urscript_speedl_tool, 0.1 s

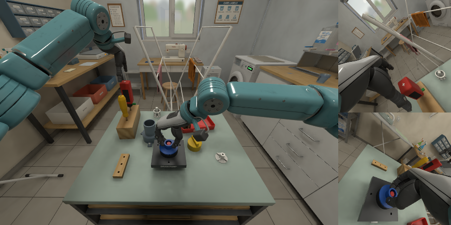R -2 324 280, 0 100 0, -91 0 42, 23, tips 16 27 124, 24 65 125, 6 66 125. L -201 163 526, 0 100 5, 9 5 -99, 71, tips 15 12 123, 16 -104 124, 6 -44 78. Base. Head 0 35. Camera 1284, 0 57 82, 100 0 0

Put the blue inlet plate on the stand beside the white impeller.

speedl(in_tool([-0.001, 0.000, -0.067, 0.00, 0.00, 0.00]), a=5) # right
rq_move(233) # right
set_thumb([0.000, 0.000, 0.000]) # right
set_index([0.000, 0.000, 0.000]) # right
set_middle([0.000, 0.000, 0.000]) # right
speedl(in_tool([0.062, 0.098, 0.035, 0.00, 0.02, 0.44]), a=5) # left
rq_move(84) # left
set_thumb([-0.001, -0.052, 0.009]) # left
set_index([-0.009, 0.073, 0.012]) # left
set_middle([0.000, 0.000, 0.000]) # left
set_base([0.000, 0.000, 0.00])
set_head([0.00, 0.00])
